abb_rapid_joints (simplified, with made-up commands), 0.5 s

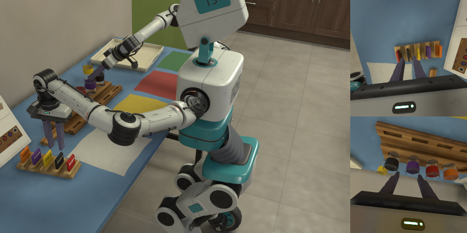R joints 120 16 -109 98 -110 67 -94, 599 -19 124, 71 4 -70, -6 100 0, 65. L joints 126 68 -111 79 101 -105 -71, 449 491 113, 0 -1 -100, 99 16 0, 28. Torso joints 214. Base. Camera -295 1360 961, 28 -79 -55, -93 -36 4
T_ROB_R: MoveAbsJ [119.5,16.2,-109.2,98.3,-109.9,67.2,-94.2], v10, fine, tool0;
T_ROB_R: g_MoveTo 64.9;
T_ROB_L: MoveAbsJ [125.9,68.5,-110.6,79.4,100.5,-105.0,-70.9], v10, fine, tool0;
T_ROB_L: g_MoveTo 28.0;
Set_torso [214.3];
Set_base [0.0,0.0,0.0];

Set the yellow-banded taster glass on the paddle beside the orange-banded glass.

T_ROB_R: MoveAbsJ [120.7,33.4,-111.2,102.5,-109.5,55.1,-113.1], v200, fine, tool0;
T_ROB_R: g_MoveTo 83.9;
